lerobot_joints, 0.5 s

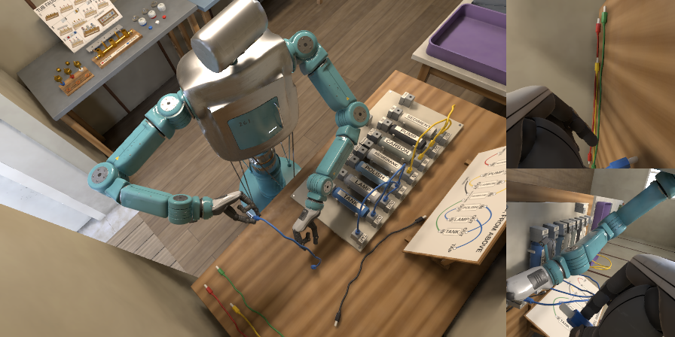R joints 87 71 -82 118 130 -37 -118, 467 -163 310, 72 44 -54, -53 85 0, 2, tips 16 35 124, 16 60 126, 7 45 62. L joints 53 19 -74 83 23 -25 -18, 564 -38 76, 70 -9 -71, -8 98 -20, 18, tips 15 -24 125, 16 -70 125, 6 -44 74. Torso joints 358. Base. Camera 795 -135 1147, -50 4 -87, 42 89 -20
{"right_j1.pos": 86.7, "right_j2.pos": 70.9, "right_j3.pos": -82.2, "right_j4.pos": 117.5, "right_j5.pos": 130.2, "right_j6.pos": -37.2, "right_j7.pos": -117.7, "right_grip.pos": 2, "right_thumb_x.pos": 16.2, "right_thumb_y.pos": 35.3, "right_thumb_z.pos": 124.4, "right_index_x.pos": 16.4, "right_index_y.pos": 60.3, "right_index_z.pos": 125.7, "right_middle_x.pos": 6.7, "right_middle_y.pos": 45.0, "right_middle_z.pos": 62.4, "left_j1.pos": 52.6, "left_j2.pos": 19.0, "left_j3.pos": -73.8, "left_j4.pos": 83.4, "left_j5.pos": 23.2, "left_j6.pos": -25.2, "left_j7.pos": -18.3, "left_grip.pos": 19, "left_thumb_x.pos": 15.0, "left_thumb_y.pos": -24.0, "left_thumb_z.pos": 124.7, "left_index_x.pos": 15.5, "left_index_y.pos": -70.0, "left_index_z.pos": 125.4, "left_middle_x.pos": 6.2, "left_middle_y.pos": -43.6, "left_middle_z.pos": 74.1, "t1.pos": 357.9, "forward.pos": 0.0, "left.pos": 0.0, "turn_left.pos": 0.0}

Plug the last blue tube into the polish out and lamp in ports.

{"right_j1.pos": 86.7, "right_j2.pos": 70.9, "right_j3.pos": -82.2, "right_j4.pos": 117.5, "right_j5.pos": 130.3, "right_j6.pos": -37.2, "right_j7.pos": -117.8, "right_grip.pos": 0, "right_thumb_x.pos": 18.4, "right_thumb_y.pos": 52.4, "right_thumb_z.pos": 118.4, "right_index_x.pos": 18.7, "right_index_y.pos": 43.1, "right_index_z.pos": 119.5, "right_middle_x.pos": 6.7, "right_middle_y.pos": 45.0, "right_middle_z.pos": 62.3, "left_j1.pos": 56.9, "left_j2.pos": 7.2, "left_j3.pos": -79.4, "left_j4.pos": 56.3, "left_j5.pos": 25.3, "left_j6.pos": -9.0, "left_j7.pos": -21.6, "left_grip.pos": 18, "left_thumb_x.pos": 15.0, "left_thumb_y.pos": -23.8, "left_thumb_z.pos": 124.9, "left_index_x.pos": 15.4, "left_index_y.pos": -70.4, "left_index_z.pos": 125.4, "left_middle_x.pos": 6.3, "left_middle_y.pos": -43.3, "left_middle_z.pos": 73.7, "t1.pos": 357.9, "forward.pos": 0.0, "left.pos": 0.1, "turn_left.pos": 0.0}
